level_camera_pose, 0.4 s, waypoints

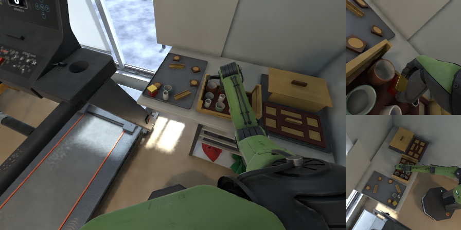R 283 591 563, 18 98 -4, 30 -1 95, 39, tips 15 19 124, 23 73 125, 6 73 125, -10 44 56. Base. Camera 650, 0 84 54, 100 0 0
R571648391518598496530499595039t500500500i500500500m500500500r500500500 B500500500

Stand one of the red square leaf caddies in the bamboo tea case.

R570648391518598495530499595025t500501500i500499500m500499500
